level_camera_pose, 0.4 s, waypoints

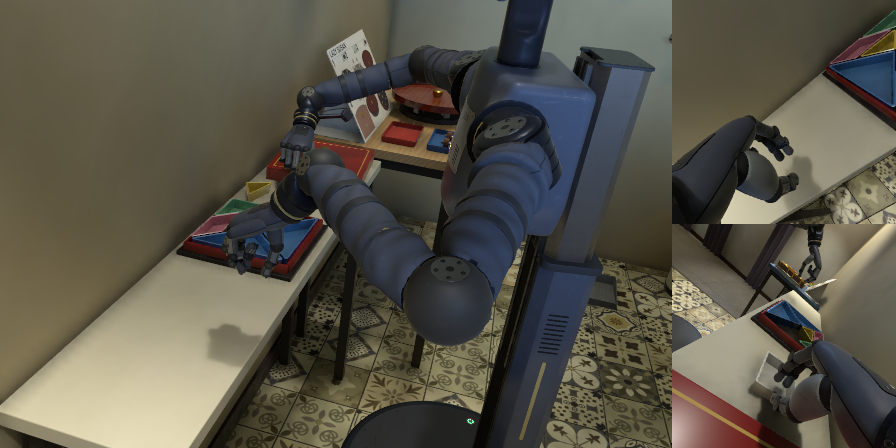R -31 640 1464, -4 96 -27, -16 -27 -95, 14, tips 15 32 125, 23 62 125, 6 62 126, -10 40 66, -21 39 60. L -82 551 890, 0 100 0, 95 0 -32, 23, tips 15 -28 125, 24 -66 125, 6 -66 125, -9 -40 66, -21 -39 60. Base. Camera 679, 4 46 89, 100 -9 0
R492660616496596473484473405014t500500500i500500500m500500500r500500500l500500500 L479638472500600500595500468023t500500500i500500500m500500500r500500500l500500500 B500500500

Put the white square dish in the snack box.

R492664616496596473484473405000t500507500i500493500m500491500r500500499 L479638473500600500595500468023m500500501
